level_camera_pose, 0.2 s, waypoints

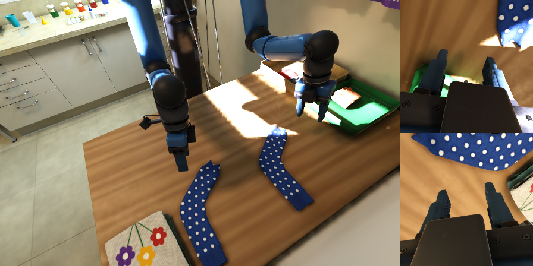R -90 484 297, 1 98 -21, 2 -21 -98, 54. L 331 475 445, 18 97 -15, -70 23 67, 54. Base. Camera 601, -7 77 63, 100 8 0
R477621324501598479502479402054 L583619361518597485430523567054 B500500500

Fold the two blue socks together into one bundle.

R479621319500598480501480402054 L577619356513598485441520578054
